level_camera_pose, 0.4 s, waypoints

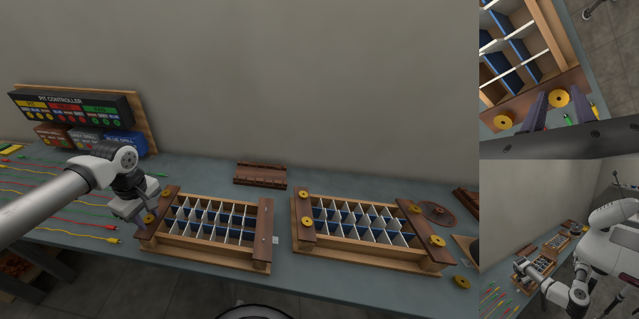R -258 454 295, -1 100 0, -41 -1 -91, 37. Base. Camera 1410, 0 63 78, 100 0 0
R435614324499600500459499409037 B500500500

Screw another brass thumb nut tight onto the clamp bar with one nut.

R435613324500600499547500412037
